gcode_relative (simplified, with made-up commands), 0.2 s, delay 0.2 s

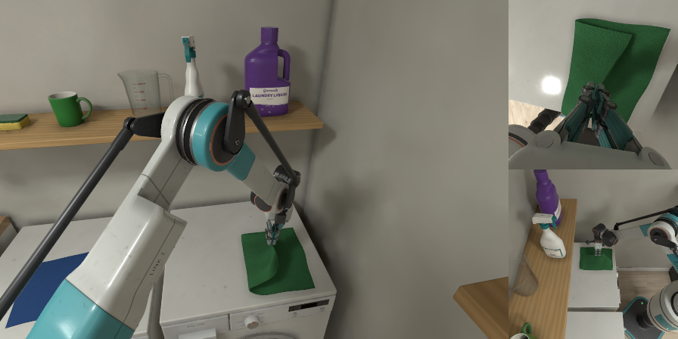R 90 -678 134, 11 9 -99, -74 -65 -14, 3. Camera -242 -53 851, 47 -71 -52, -83 -56 1

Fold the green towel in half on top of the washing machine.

G91 G1 X-26.2 Y-20.0 Z-5.4 A-0.8 B1.1 C0.0 S2.5
